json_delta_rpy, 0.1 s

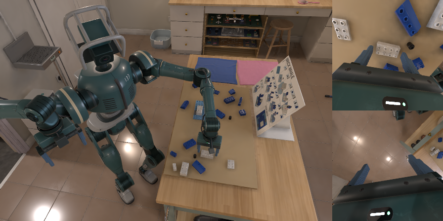R 339 -340 378, 0 0 -100, 0 100 0, 110. L 544 191 42, -1 1 -100, -86 -52 0, 78. Base. Camera 913 -365 1008, -54 45 -71, 68 74 -5

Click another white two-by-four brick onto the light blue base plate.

{"left": {"position": {"x": 0.0, "y": 0.0, "z": -2.6}}}
